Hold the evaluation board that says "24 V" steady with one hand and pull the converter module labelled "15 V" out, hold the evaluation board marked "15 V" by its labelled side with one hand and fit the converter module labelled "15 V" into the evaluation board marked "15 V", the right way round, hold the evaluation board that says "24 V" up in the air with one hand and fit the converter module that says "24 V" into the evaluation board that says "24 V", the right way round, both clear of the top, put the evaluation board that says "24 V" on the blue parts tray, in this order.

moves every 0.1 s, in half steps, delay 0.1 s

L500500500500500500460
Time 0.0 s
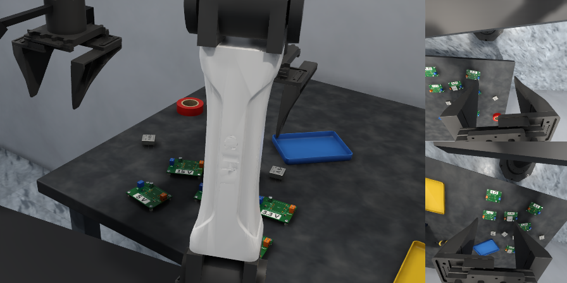C530 R513584402500600500408499540075 L442584421500600500408500540075

R497508506506500497500 L506504503498496502460
R494522517513498494500 L515512506494488503460
R489546533526498489500 L531526510485476504481
R485568546539496483500 L546540515477464505500
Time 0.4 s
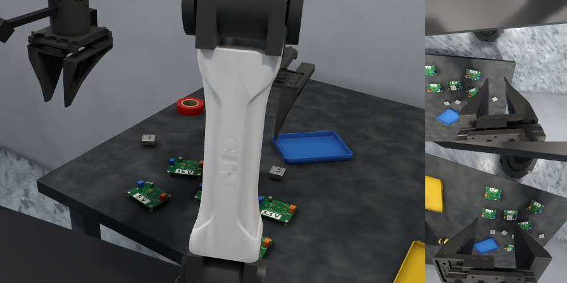C530 R513586404502600505408500539075 L444585421499600498407500536031

R480580554549496481500 L560550518471456506500
R480584558551496479500 L570556522467450504500
R480584558549496481500 L573560524464446501500
R480580556547496482500 L575560527462446499500
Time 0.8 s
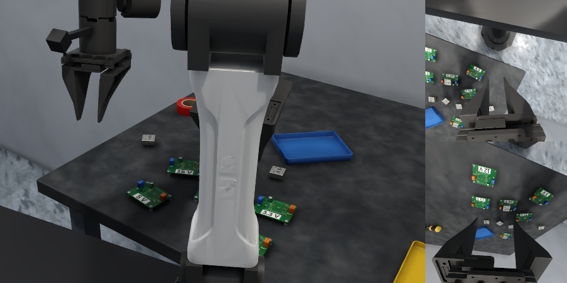C530 R510599413512594531407499537075 L453593424499598482401501512031

R481576552545498482500 L575560527462446497500
R481572548543498484500 L577560527464446495500
R482566542538498485500 L573558526467448491500
R485560538534496487500 L567554525469452490500
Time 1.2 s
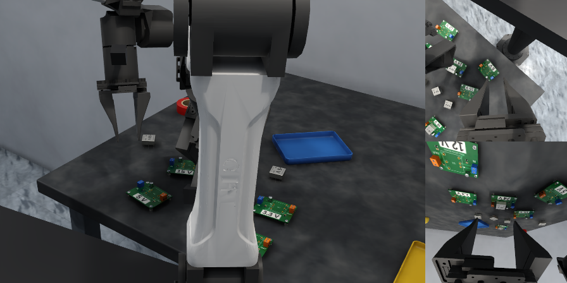C530 R506613423521579558406499535075 L467604429511591460403502477031

R488548529528498490500 L554544520475462490500
R494534517519498493500 L538532515481474493500
R497520508511500495500 L521518509488486496500
hold
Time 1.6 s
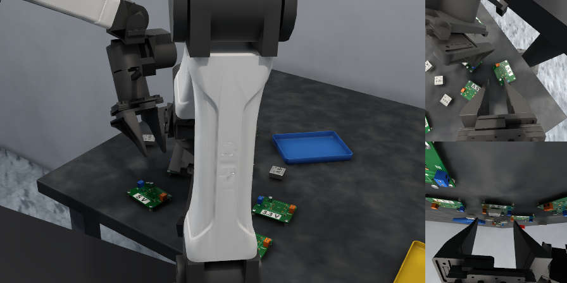C530 R503623429525565572406499533075 L478613434529582451412502452031

L502502500498498500500
R500502500
hold
R500510500
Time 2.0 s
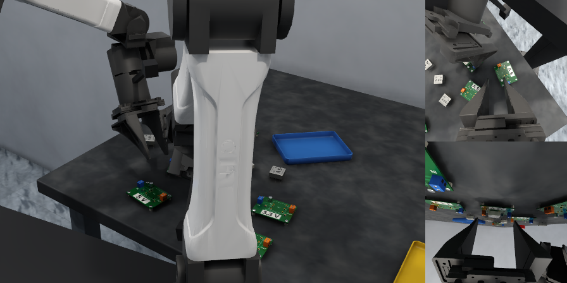C530 R503624429525564573406499533075 L479613434530581450413502450031

R498522500
R498528500
R498526500502500502500
R498518500
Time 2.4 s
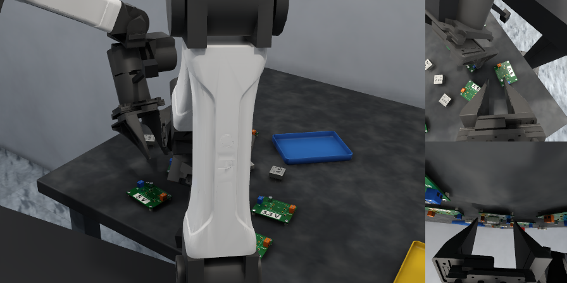C530 R503628429525564573406499533075 L479614434530581450413501451031

R498512500
hold
hold
R498502500500500500460
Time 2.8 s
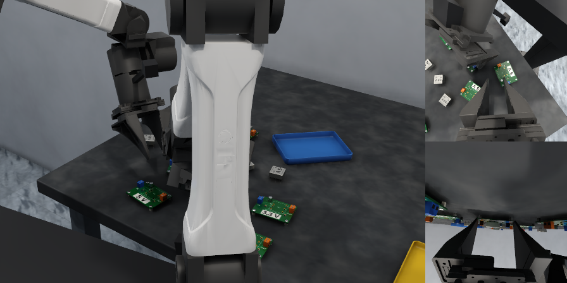C530 R503630429525564573406498533075 L479614434530581450413501451031

R498502500500500500460
R500500500500500500460
R500500500500500500490
R500500500500500500490
R500500500500500500490
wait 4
R502496500500496500500 L506502497
R502490498500490500500 L513504494
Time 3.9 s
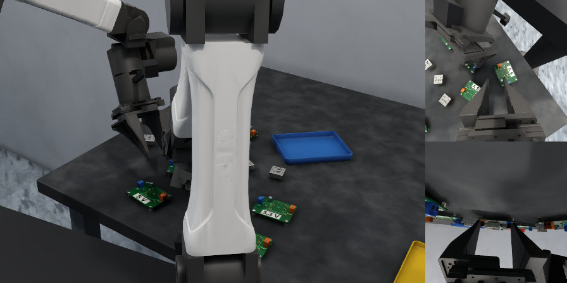C530 R502630429525564573406499533064 L479614434530581450413501451031

R497488495500472500500 L523510493
R493490493500456500500 L536516487
R487494490500440500500 L549520481
R483496490502430500500 L556522477
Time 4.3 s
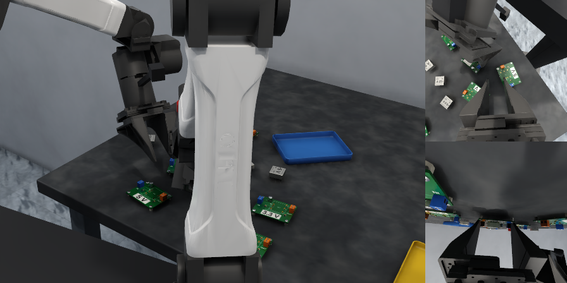C530 R502629428513564575402499518064 L483615432530581450413502450031

R480498487502424500500 L558524474
R480498485504426501500 L556522472
R482502485504434501500 L546520472
R483506490504448501500 L536518475
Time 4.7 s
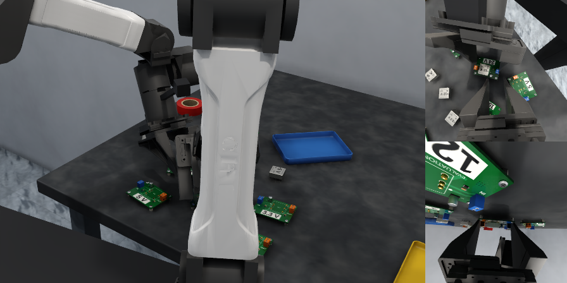C530 R499629425478564574404498473064 L493619428530581450413502450031

R489508494502466500500 L521514483
R494508497502482500500 L510510489
L503506490
R498504498 L501504494
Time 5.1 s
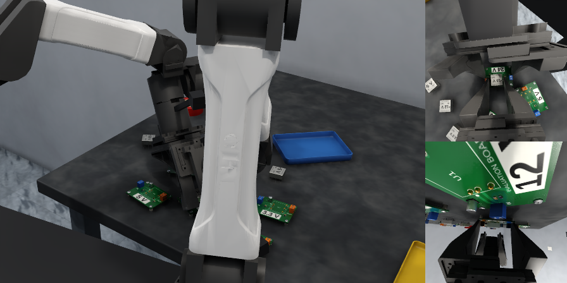C530 R497630423461563567413499450064 L498622425530581450413502450031

L501504496
L501502496
hold
L500500498
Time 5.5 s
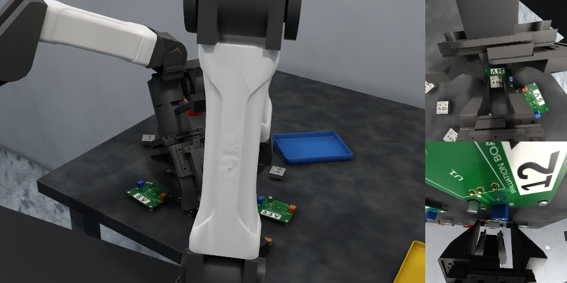C530 R497630424460562567414499449064 L498623424530581450413501450031

hold
hold
L500508498
L500516498
L500516498
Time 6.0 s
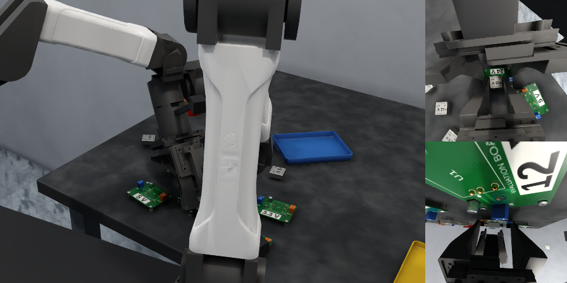C530 R497630424460562567414499449064 L498624423530581450413501450031

L502510498
hold
hold
L500504500500500500496
hold
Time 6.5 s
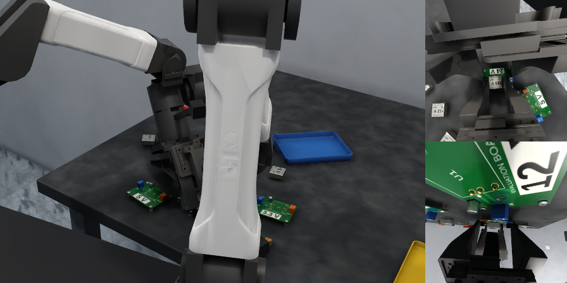C530 R497630424460562567414499449064 L498625423530581450413501450031

L500504500500500500473
hold
L498506498
hold
hold
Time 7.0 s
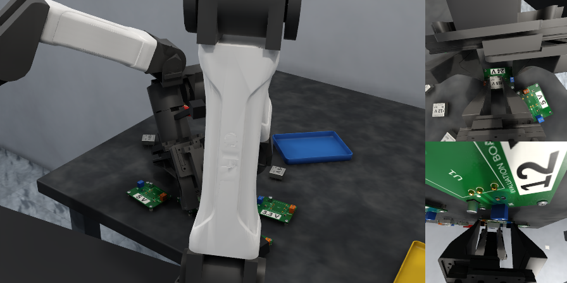C530 R496630424459562567414499449064 L498625423531581450413502450024

hold
R502522472484504500500 L506482497493500493500
R503540448470506498500 L515458494488500486500
R507556422456510498500 L520440485481502479500
R510570396444512496500 L525424477473502474500
R510576382438514495500 L528414474470504472500
R512582372434514495500 L528406472468504469500
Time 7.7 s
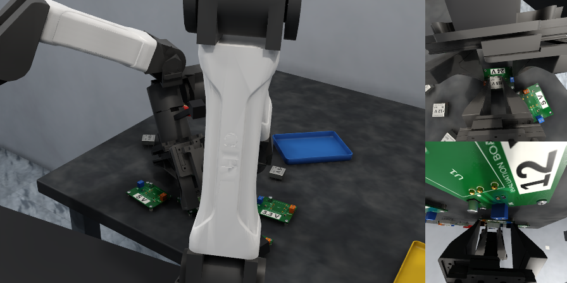C530 R497630423460564566414498449064 L499624424532580449414503450024

R513578377 L528408474
R511574378436514495500 L523432479
hold
hold
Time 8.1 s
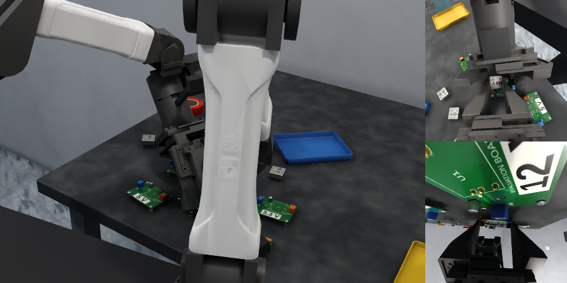C530 R497632421460565564414497449064 L502614421540569440414507450024

hold
hold
R507556404450510495500 L495496505502500502500
R504542428462508497500 L488502514509500507500
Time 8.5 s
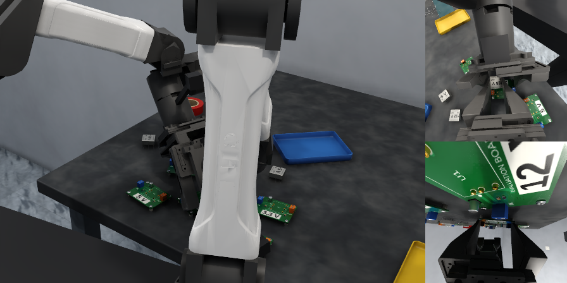C530 R497632421460565564414497449064 L502613421540568439413507450024

R503532446472506498500 L485506518513500510500
R501524464480504499500 L483508520513500510500
R498514484490502501500 L485508520513498510500
R500506498497500504511 L485510518512498512500
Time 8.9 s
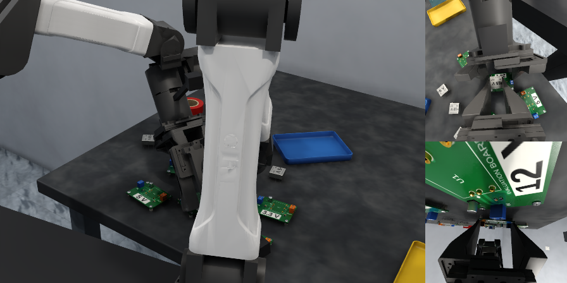C530 R496630423460563566414499448064 L499614424536575444413505451024

R500506500498500502500 L488508516511500510500
L488508514509500509500
R502506498498502500500
hold
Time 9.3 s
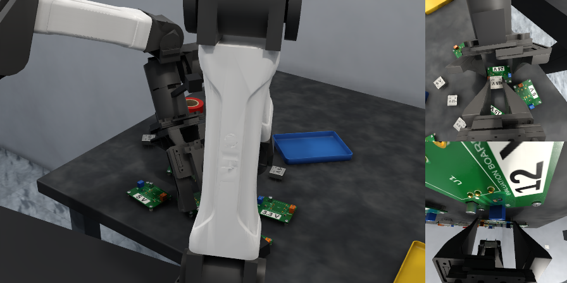C530 R496630423458562566415498448074 L497616427531581450413503450024

hold
R505498497 L492502511
R507490495 L483502522502498500500
R509478493500504498500 L468502538502496500500
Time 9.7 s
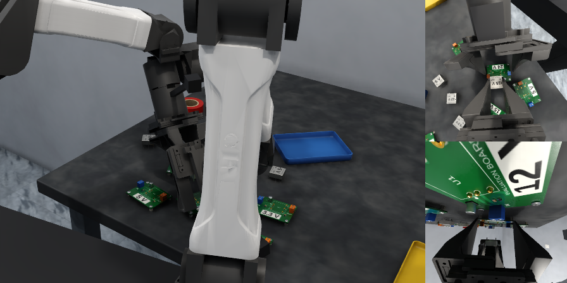C530 R496629423458562566414497448075 L496616428531581450413503450024

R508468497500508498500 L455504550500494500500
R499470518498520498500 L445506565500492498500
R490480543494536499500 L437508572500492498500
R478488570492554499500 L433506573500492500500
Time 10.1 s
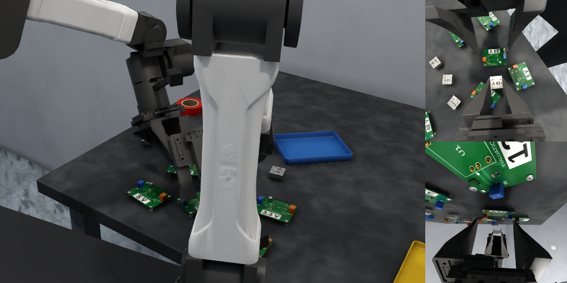C530 R497624424464563569410498455075 L487618438533581452416503446024

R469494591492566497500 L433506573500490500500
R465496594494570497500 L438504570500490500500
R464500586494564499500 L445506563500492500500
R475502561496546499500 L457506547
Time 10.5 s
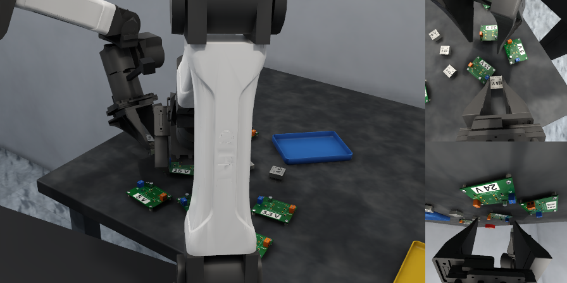C530 R491623440495567574400498495075 L475619451535581454419502441024

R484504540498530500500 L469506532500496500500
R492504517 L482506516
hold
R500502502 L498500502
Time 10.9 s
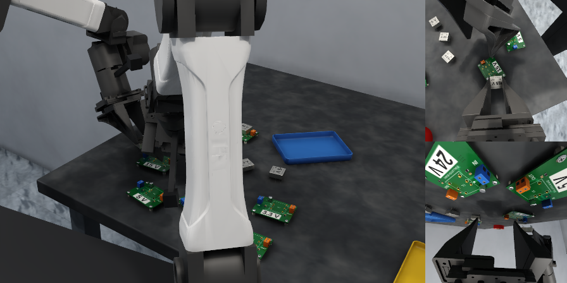C530 R488624447508568573401498513075 L470620457536581455420502440024

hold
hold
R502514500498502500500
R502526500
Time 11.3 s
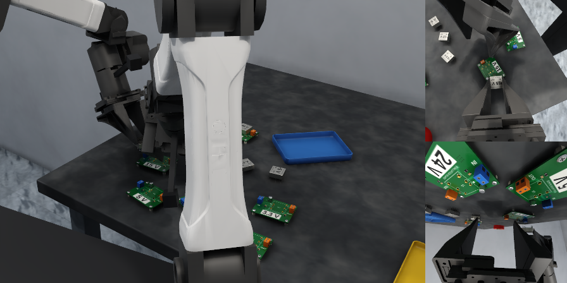C530 R488624447508568573401498513075 L470620457536581455420502439024

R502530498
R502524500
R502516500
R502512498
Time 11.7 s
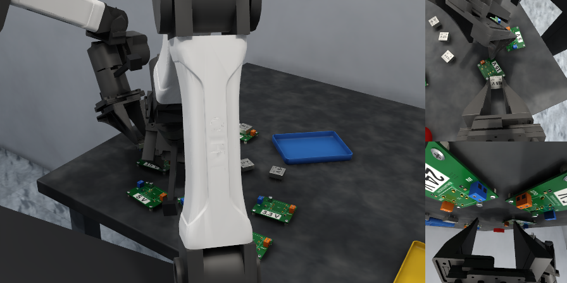C530 R488628447508568573401498513075 L470620457536581455420502439024

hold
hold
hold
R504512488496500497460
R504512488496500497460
